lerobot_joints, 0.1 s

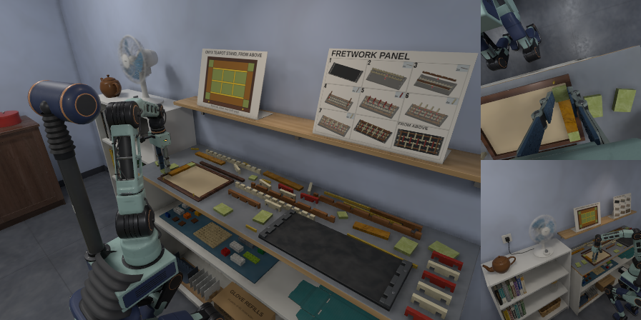R joints -49 14 -6 96 1 70 43, 359 324 58, 0 0 -100, 0 100 0, 33. Torso joints 118. Base. Camera -298 -836 694, 64 63 -43, 68 -73 -4
{"j1.pos": -49.2, "j2.pos": 14.0, "j3.pos": -5.5, "j4.pos": 95.8, "j5.pos": 1.4, "j6.pos": 70.0, "j7.pos": 43.4, "grip.pos": 24, "t1.pos": 118.2, "forward.pos": 0.0, "left.pos": 0.0, "turn_left.pos": 0.0}

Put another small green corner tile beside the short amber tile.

{"j1.pos": -49.3, "j2.pos": 14.1, "j3.pos": -5.5, "j4.pos": 95.7, "j5.pos": 1.3, "j6.pos": 70.1, "j7.pos": 43.5, "grip.pos": 16, "t1.pos": 118.2, "forward.pos": 0.0, "left.pos": -6.4, "turn_left.pos": 0.0}
